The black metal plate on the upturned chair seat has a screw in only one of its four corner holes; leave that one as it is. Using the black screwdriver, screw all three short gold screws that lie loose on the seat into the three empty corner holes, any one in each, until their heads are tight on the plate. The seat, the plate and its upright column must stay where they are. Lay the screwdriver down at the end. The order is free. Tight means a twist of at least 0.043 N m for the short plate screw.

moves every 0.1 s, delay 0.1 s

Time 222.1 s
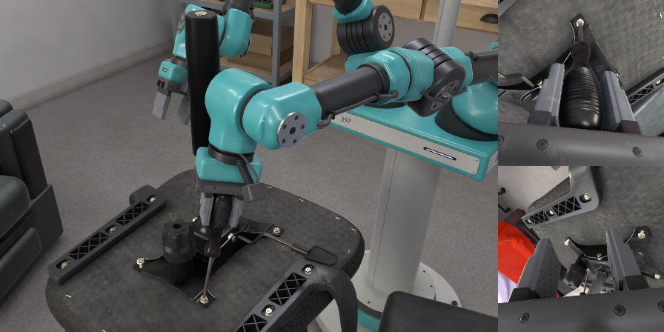C532 R460618494467588465573547549048 L490620411480597486402479493034

L500503500490552492500
L501503500490552493500
L501503500490553493500
L500502499490553492500
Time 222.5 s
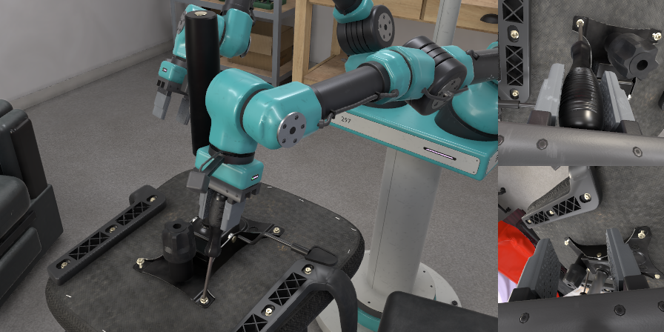C532 R460618494467588465573547549048 L491621412480597486425494566034

L500502500490553492500
L500502500490553492500
L500502499490553492500
L500502499490552492500
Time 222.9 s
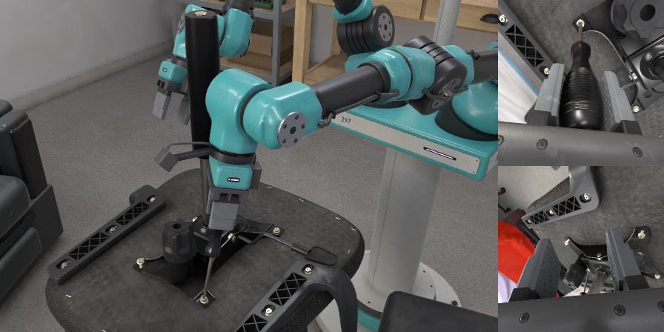C532 R460618494467588465573547549048 L491621411481597485494514599034

L500502499491547493500
L501499500495529496500
L501496501499505500500
L501496501504478503500
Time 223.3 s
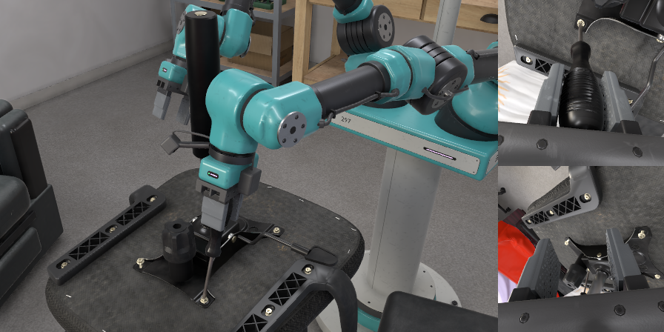C532 R460618494467588465573547549048 L491621411481597485546522586034

L500497501508457506500
L500499501510449508500
L500498500510448508500
L500500500510448508500
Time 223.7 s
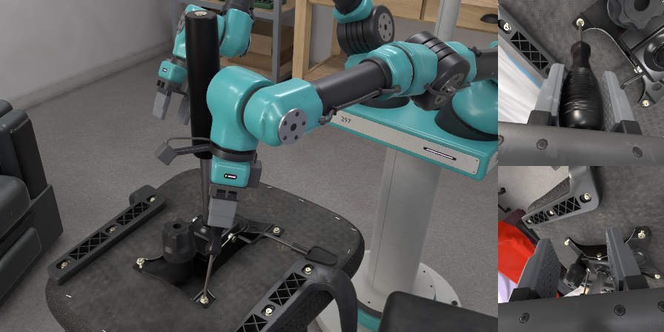C532 R460618494467588465573547549048 L491620412481597485486512598034

L499500501510447508500
L499499500510448508500
L499500500510449507500
L500499500510448508500
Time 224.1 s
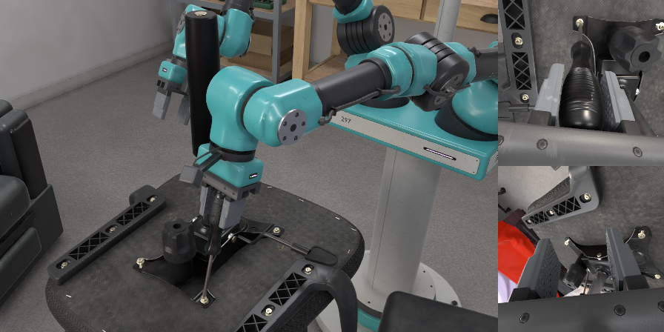C532 R460618494467588465573547549048 L491620412481597485420493560034

L499499500510448508500
L500499500510448508500
L500501500510448507500
L500499499510448508500
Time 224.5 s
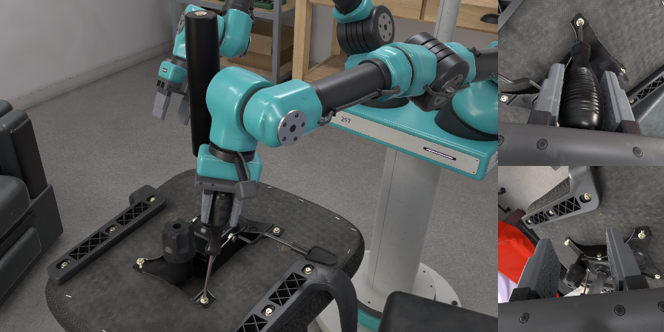C532 R460618494467588465573547549048 L491620412480597485404478484034

L499500500510449508500
L500499499510448508500
L500500500510448507500
L500500499511447508500
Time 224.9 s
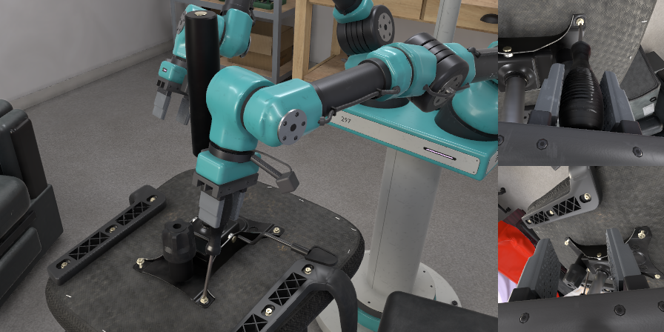C532 R460618494467588465573547549048 L490620411480597485446476419034

L500499500510448508500
L500500499510448508500
L500501500508457506500
L500504499505476503500
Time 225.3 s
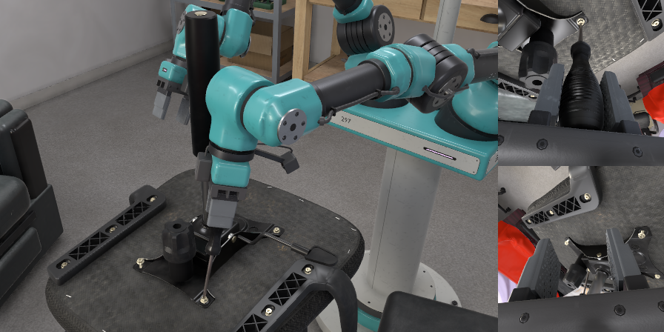C532 R460618494467588465573547549048 L490620411480597485521489403034

L499504499
hold
L500502500500500500500
hold
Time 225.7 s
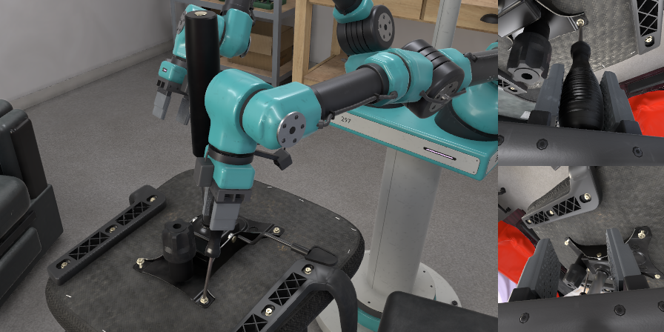C532 R460618494467588465573547549048 L490620411480597485534492406034

hold
L500502500496521497500
L500502500492542494500
L499502501491551492500
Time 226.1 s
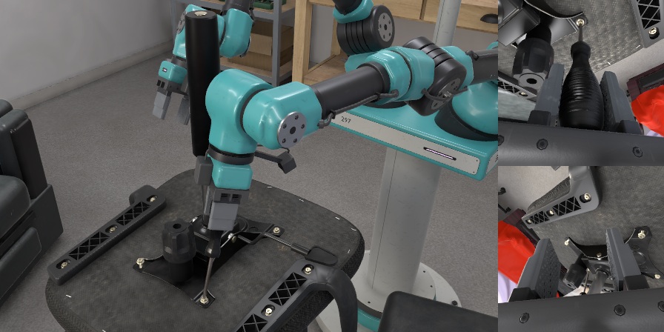C532 R460618494467588465573547549048 L490621411480597485514487402034

L499502501490552492500
L500503501490553492500
L500503500490553492500
L500503501490552492500
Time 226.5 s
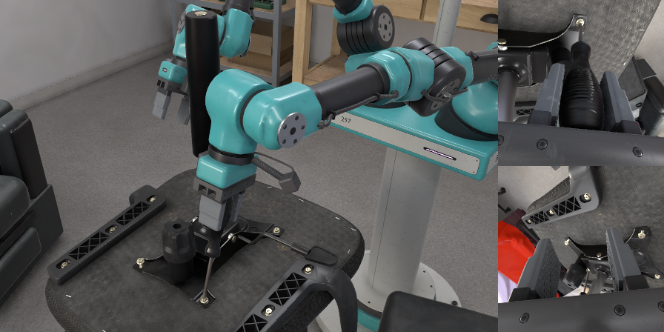C532 R460618494467588465573547549048 L490621411480597485440476424034

L500503501490552492500
L500503500490553492500
L500503500490553492500
L501503500490553492500
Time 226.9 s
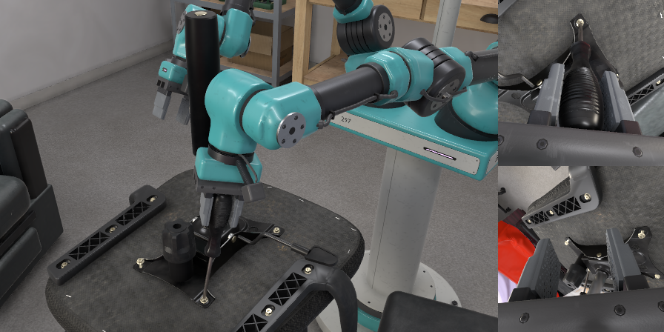C532 R460618494467588465573547549048 L490621411480597486402479493034

L501503500490552493500
L500502500490553492500
L500502500490552492500
L500502500490552492500
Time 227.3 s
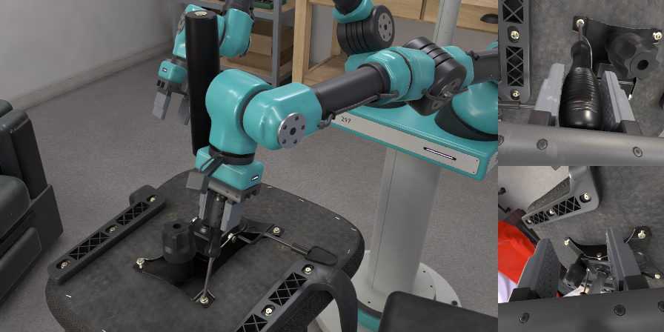C532 R460618494467588465573547549048 L490621412481597486425495566034

L500502499490553493500
L500502499490553492500
L500502499490553492500
L500502500490552493500
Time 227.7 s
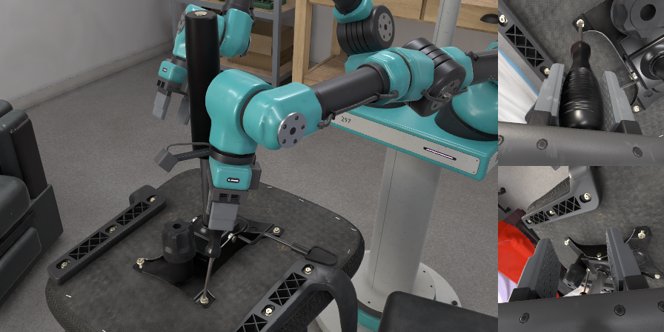C532 R460618494467588465573547549048 L491621411481597485494514599034

L500502499491547494500
L501499500495528496500
L501496501499505499500
L501496501504478503500
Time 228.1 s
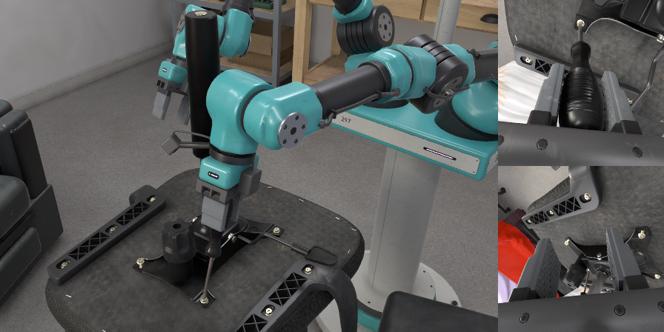C532 R460618494467588465573547549048 L491621411481597485546522586034

L500497501508457506500
L499499501510449508500
L499499501510448508500
L500499500510448508500
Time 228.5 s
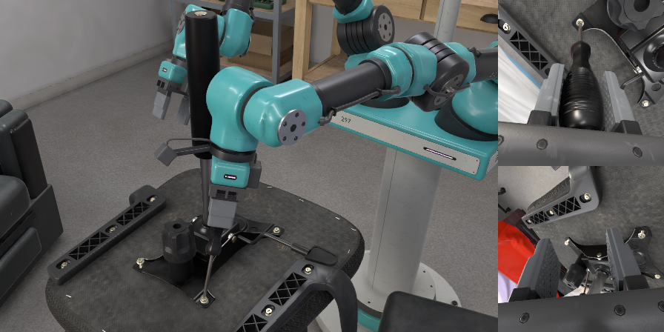C532 R460618494467588465573547549048 L491620412481597485485512598034

L500499500510448508500
L500499500510449507500
L499500500510449507500
L499500500510448508500
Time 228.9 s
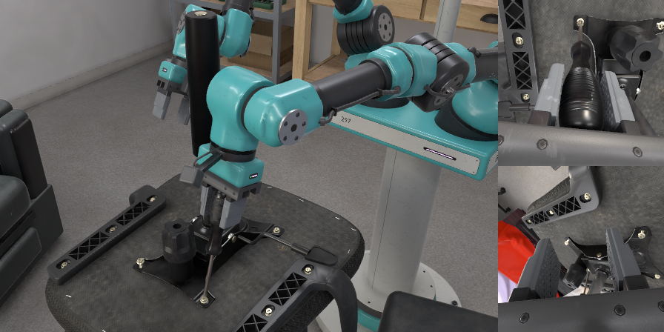C532 R460618494467588465573547549048 L491620412481597486420493560034

L499499500510448508500
L499499500510447508500
L499500500510447507500
L500499499510448508500
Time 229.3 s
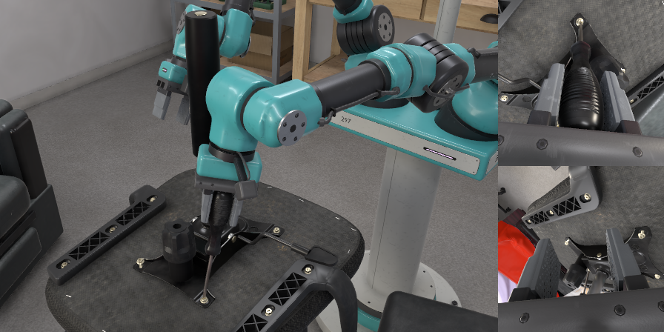C532 R460618494467588465573547549048 L490620412480597485404478485034

L500501499510448508500
L500499499510448508500
L500500500510448507500
L500499500510447508500
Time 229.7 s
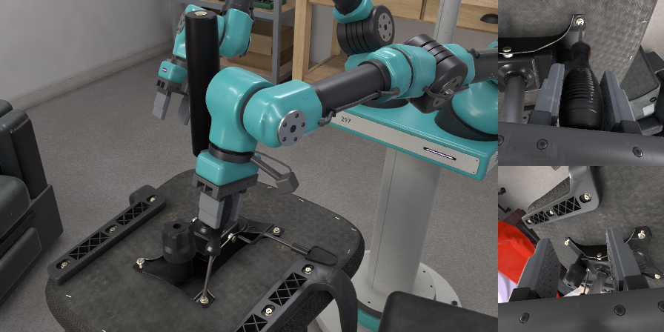C532 R460618494467588465573547549048 L490620411480597485446476419034

L500500500510448508500
L501500499510448508500
L500501499509456507500
L499503499505476504500
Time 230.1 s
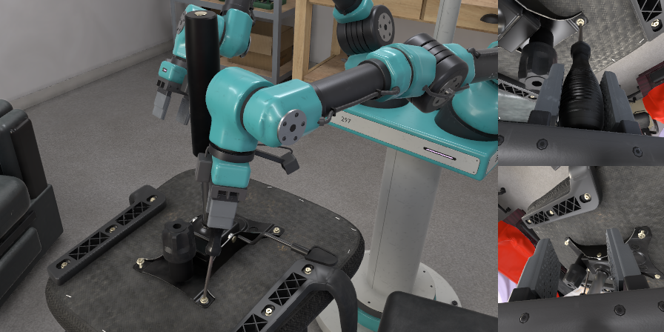C532 R460618494467588465573547549048 L490620411480597484521489403034

L499505500
hold
hold
L499502500496521497500
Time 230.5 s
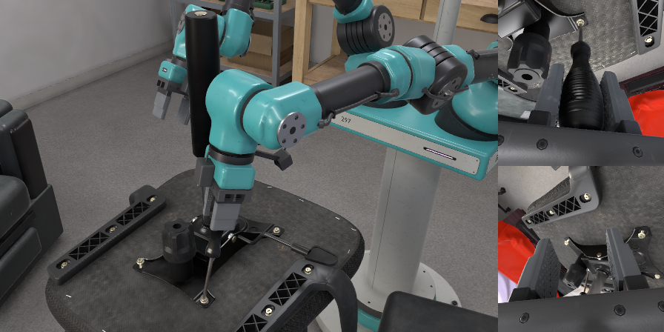C532 R460618494467588465573547549048 L490621411480597484534492406034

L499502500492542494500
L499502500491551492500
L500502500490552492500
L500502501490553492500
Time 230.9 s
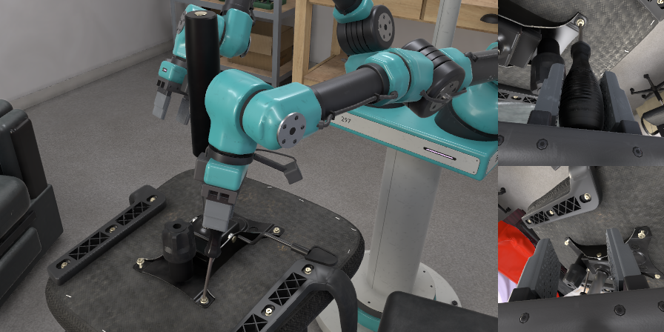C532 R460618494467588465573547549048 L490621411480597485476480405034

L500502501490553492500
L500502501490552492500
L500502500490553492500
L500502500490552492500
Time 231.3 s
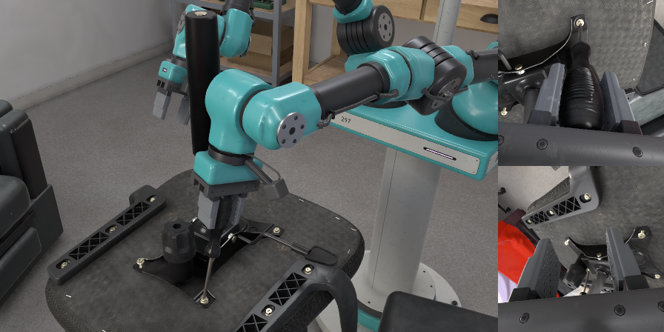C532 R460618494467588465573547549048 L490621411480597485415476454034

L500502501490553492500
L500502500490553492500
L501502500490552492500
L501502500490552493500
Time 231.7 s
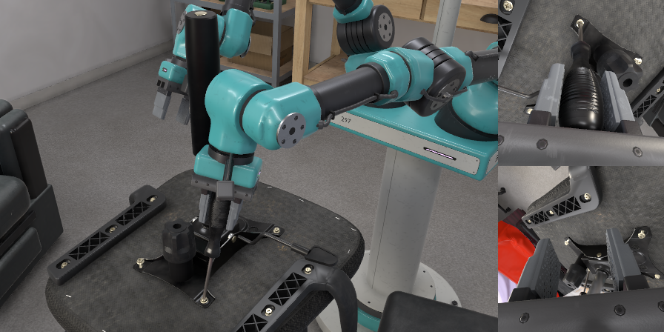C532 R460618494467588465573547549048 L490621411481597486406486532034

L501502500490552492500
L500502500490553492500
L500502500490552492500
L500502499490553492500
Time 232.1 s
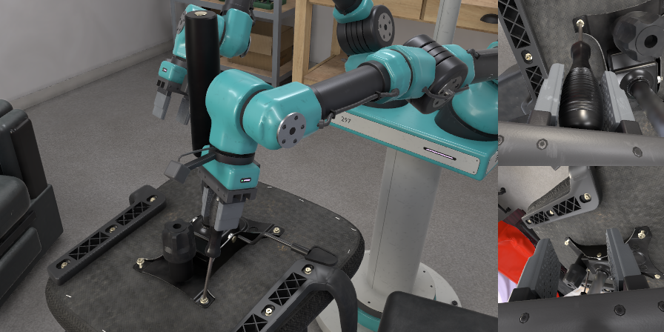C532 R460618494467588465573547549048 L491621412481597485455505589034

L500502499490553492500
L500502499490552492500
L500501499491547493500
L501498500495529496500
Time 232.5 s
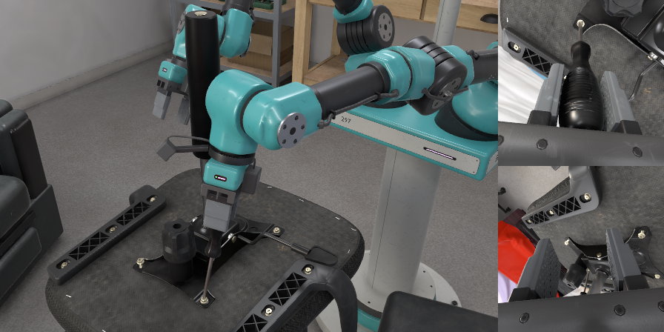C532 R460618494467588465573547549048 L491621411481597485531520593034

L501496501499506499500
L501496501504478503500
L500498501508457506500
L500499500510449508500
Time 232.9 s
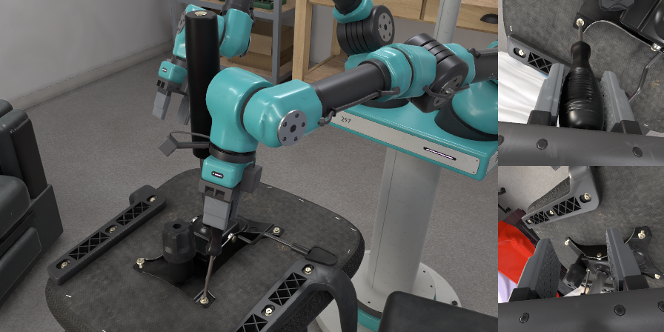C532 R460618494467588465573547549048 L491620412481597485525519595034

L499499501510448508500
L500499500510448508500
L499499501510447508500
L500499500510447508500
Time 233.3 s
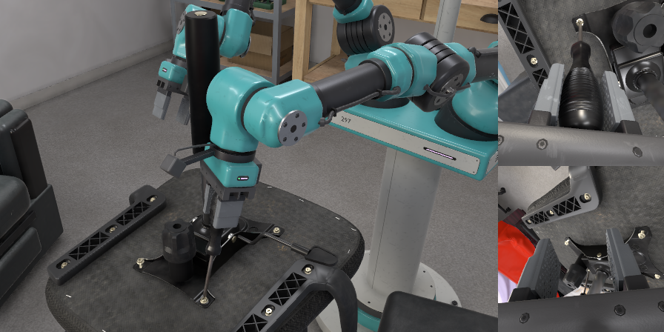C532 R460618494467588465573547549048 L491620412481597486449503586034

L499499500510447508500
L499499500510448507500
L499500500510449507500
L500500500510448508500
